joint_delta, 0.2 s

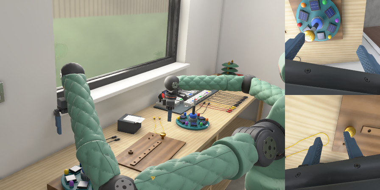R joints 90 25 -86 99 90 -93 28, 757 34 126, 0 0 -100, -72 69 0, 46. L joints -19 87 46 105 94 -116 14, 546 715 308, 0 0 -100, 0 100 0, 110. Torso joints 557. Base. Camera -465 1154 804, 76 -57 -31, -59 -81 4

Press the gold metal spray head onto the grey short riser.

R483462487490481518527500 L501502501499502499501500 T498 B500500500
